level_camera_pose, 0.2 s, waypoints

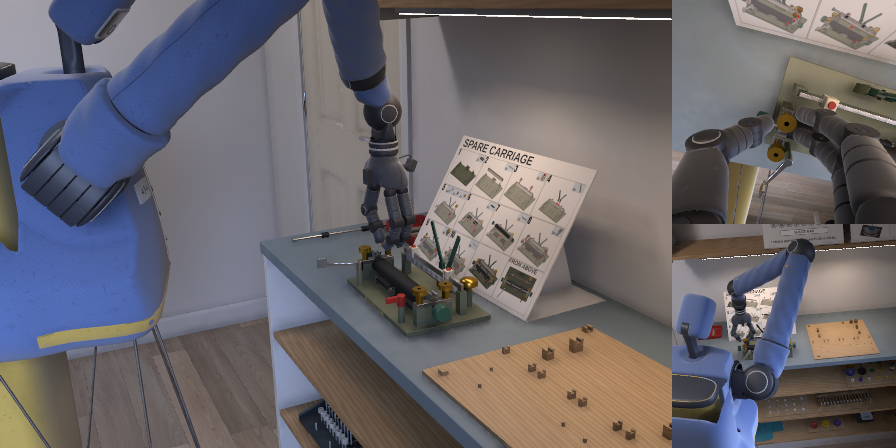R 82 499 1481, 0 100 0, 55 0 -83, 25, tips 0 -24 177, 15 23 178, -15 23 178. Base. Camera 597, -1 30 95, 100 5 0
R521625620500600500555500417025t500500500i500500500m500500500 B500500500

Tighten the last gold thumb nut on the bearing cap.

R520625620500600500586500449024t500501500i500499500m500498500
